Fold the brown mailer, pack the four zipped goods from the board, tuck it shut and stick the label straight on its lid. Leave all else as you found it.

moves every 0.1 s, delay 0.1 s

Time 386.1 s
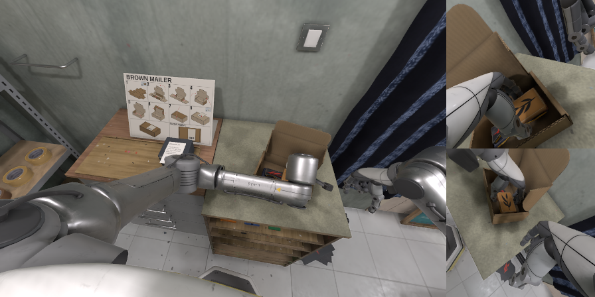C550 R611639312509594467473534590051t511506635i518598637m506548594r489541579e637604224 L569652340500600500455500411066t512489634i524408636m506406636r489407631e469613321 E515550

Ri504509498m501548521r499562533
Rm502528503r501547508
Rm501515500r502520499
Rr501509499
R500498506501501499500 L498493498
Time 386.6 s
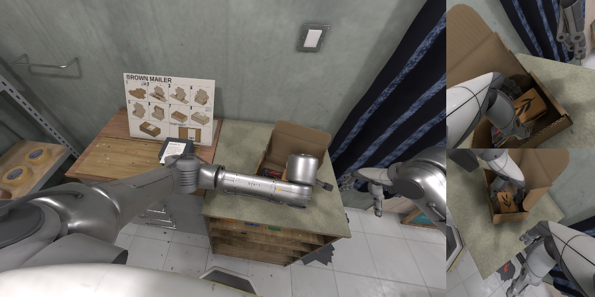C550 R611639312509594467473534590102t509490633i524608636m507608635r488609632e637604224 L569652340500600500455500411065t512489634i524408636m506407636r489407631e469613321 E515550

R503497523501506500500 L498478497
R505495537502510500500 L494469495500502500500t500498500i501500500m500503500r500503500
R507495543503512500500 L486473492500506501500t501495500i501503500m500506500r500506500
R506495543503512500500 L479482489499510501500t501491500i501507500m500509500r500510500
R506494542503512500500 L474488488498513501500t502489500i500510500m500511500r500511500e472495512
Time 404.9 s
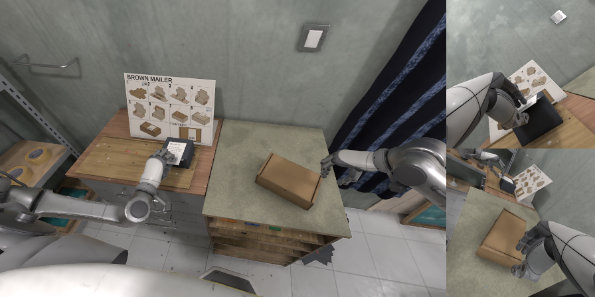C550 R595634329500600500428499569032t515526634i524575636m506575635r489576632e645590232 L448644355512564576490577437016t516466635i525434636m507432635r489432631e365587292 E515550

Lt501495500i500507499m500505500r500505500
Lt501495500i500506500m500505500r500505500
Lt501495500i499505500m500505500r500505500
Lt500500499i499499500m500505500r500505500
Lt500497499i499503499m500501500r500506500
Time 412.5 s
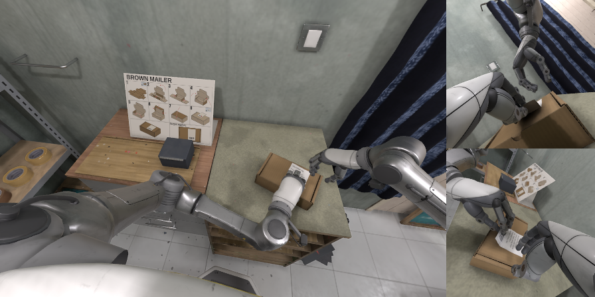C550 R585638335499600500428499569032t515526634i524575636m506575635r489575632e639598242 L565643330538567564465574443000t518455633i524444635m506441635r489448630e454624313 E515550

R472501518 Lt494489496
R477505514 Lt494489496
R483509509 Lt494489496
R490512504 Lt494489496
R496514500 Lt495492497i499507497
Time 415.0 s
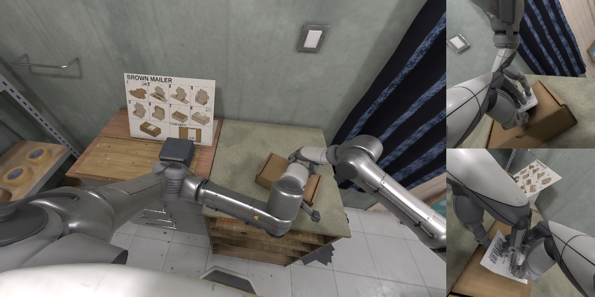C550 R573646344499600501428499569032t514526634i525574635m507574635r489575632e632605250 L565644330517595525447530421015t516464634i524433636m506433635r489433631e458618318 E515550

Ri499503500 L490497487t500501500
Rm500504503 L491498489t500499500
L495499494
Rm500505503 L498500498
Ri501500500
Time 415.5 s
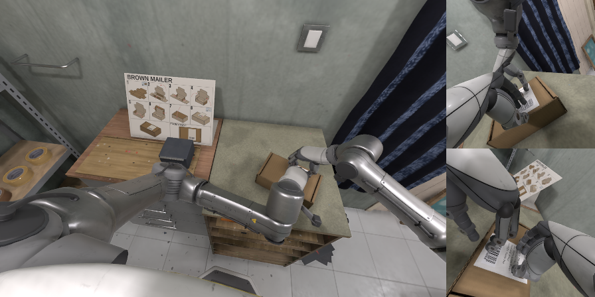C550 R574646344500600501428499569033t515526634i524576635m507574635r489575632e632605250 L562642325515596522446526420017t516466634i524433636m506433635r489433631e458619318 E515550

Ri501498500
Rm500506503
Rt501503500
hold
L500500501
Rm500507503
Ri499499500
hold
Rt501503499
Rm500507503 L495494500
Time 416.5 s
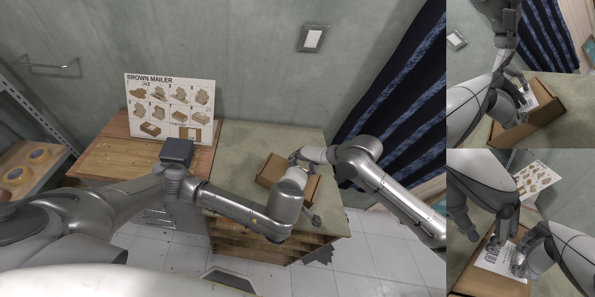C550 R574646344500600501428499569032t515526634i524575635m507574635r489575632e632605250 L562643325515596522446526420016t516465634i524433636m506433635r489433631e458619318 E515550

L487485500
R500505499m499508503 L479481504499503501500t499504500i500496500m500496500r500496500
R500498499 L474483512497509504500t499507500i500493500m500493500r500492500e472483520
R497493494t500502500i501500500 L470486519496513506500t498510500i500490500m500490500r500489500e463475526
R490493485t500499501m500505502 L468489522495515507500t498511500i500489500m500489500r500489500e458471525
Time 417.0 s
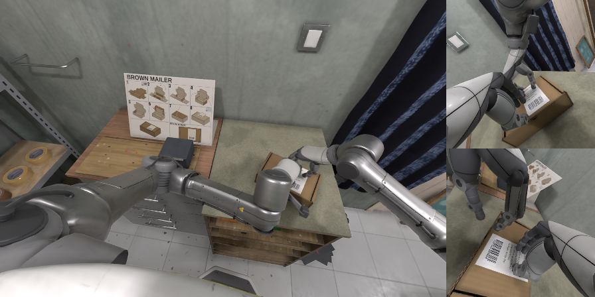C550 R573645342499600501428499569032t515529633i524574635m506581638r489575632e632604249 L551635329512598517436521426029t515472634i524427636m506427635r489426631e446613325 E515550

R487496480t500498501m501496499 L467490522495515506500t498511500i500489500m500489500r500489500e456469523
R489501483m501494498 L467490522495515506500t498511500i500489500m500489500r500489500
R493506490t500498500m500494497 L467490523495515506500t498511500i500489500m500489500r500489500
R496509496t500499500 L468491524495515507500r500493500
R499507499 L468492524495515507500
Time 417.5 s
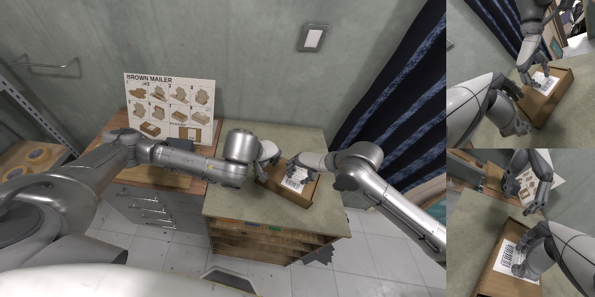C550 R569646336500600501428499569032t515527634i525574636m506576636r489575632e632606245 L536631340504600507418508444059t512487634i525411636m506411635r489410631e428599334 E515550

R500504499 L468491524495515506500
R500500499 L468491524495515506500
R500493498m501500501 L469491524495515507500
R496490492 L476492519496512505500
R488492482 L488495508
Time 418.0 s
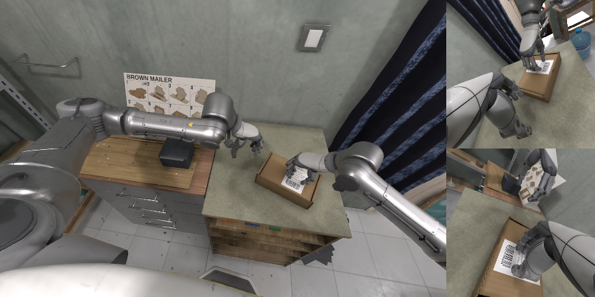C550 R569645335500600500428500569032t515526634i525574635m507575635r489575632e632606244 L519626352493600499405493469064t512489634i525409636m506409635r489409631e411577339 E515550

R486499479
R491504486
R496508494
R498510498
R499508499
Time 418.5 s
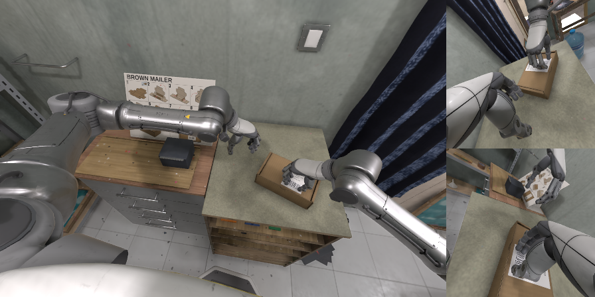C550 R564647329499600501428499569032t515526634i525574635m507575635r489575632e631609240 L517626353492600498405492471064t512489634i525409636m506409635r489409631e409573339 E515550

Rm499500500
Rm499501500
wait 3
Rm500501501
Ri499501500 L500499498
hold
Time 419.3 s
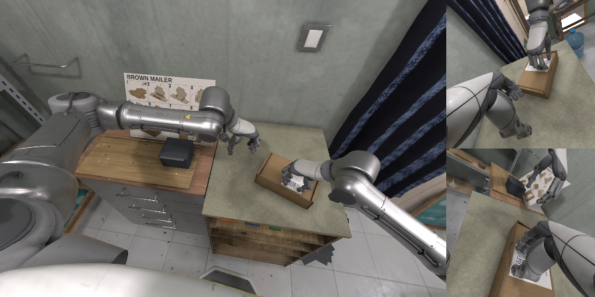C550 R565647329500600500428500569032t515526634i525574635m506575635r489575632e632609241 L517626353492600498405492471064t512489634i524409636m506409635r489409631e409573340 E515550

hold
hold
R501491499
R503478498t500498500i501501500m500504501r500502500
R512471492501503501500t499495500i501505500m500506500r500505500
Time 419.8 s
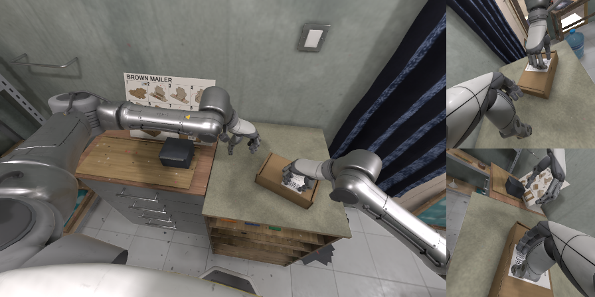C550 R565644329500600500428500569033t515526634i524575635m506575636r489576632e632608241 L517626353492600498405492471064t512489634i524409636m506409635r489409631e409573339 E515550

R523473484501507501500t499492500i500508500m500508500r500509500
R532478477502510502500t499491500i500509500m500508500r500509500
R539482474502512502500e516484455
R542485473502513502500
R542486474502513501500
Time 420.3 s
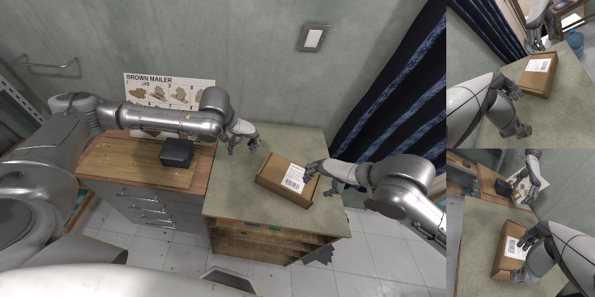C550 R580632319497600504440495580053t513517634i525585636m506586636r488586632e640600226 L517626353492600498405492471064t512489634i525409636m506409635r489409631e409573339 E515550

R541486474502513501500
R538486475502512501500
R524491484501507501500
hold
hold
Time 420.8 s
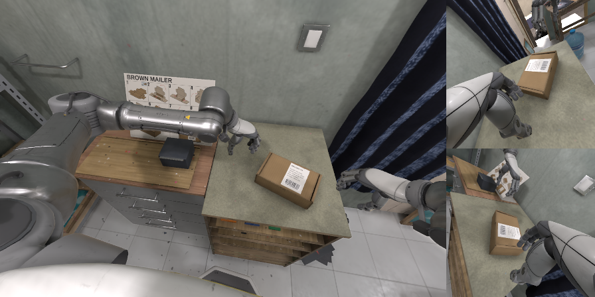C550 R597626309495600508455491589054t513516634i525586635m506586636r488586632e645587203 L517626353492600498405492471064t512489634i525409636m506409635r489409631e409573340 E515550

hold
R499499499
hold
L499499498500500500500
hold
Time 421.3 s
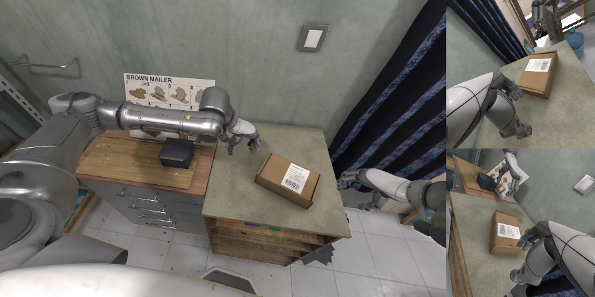C550 R597626309495600507455491589054t513516634i525586635m506586636r488586632e645587202 L517626353492600498405492471064t512489634i524409636m506409635r489409631e409573340 E515550

hold
hold
hold
hold
hold
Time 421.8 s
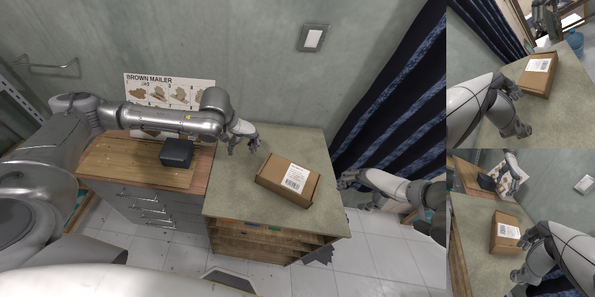C550 R597626309495600507455491589054t513516634i525586635m506586636r488586632e645587202 L517626353492600498405491471064t512489634i525409636m506409635r489409631e409573340 E515550

hold
hold
hold
hold
hold
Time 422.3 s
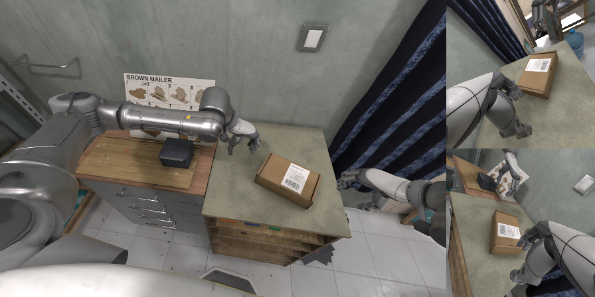C550 R597626309495600507455491589054t513516634i525586635m506586636r488586632e645587202 L517626353492600498405491471064t512489634i524409636m506409635r489409631e409573340 E515550

done
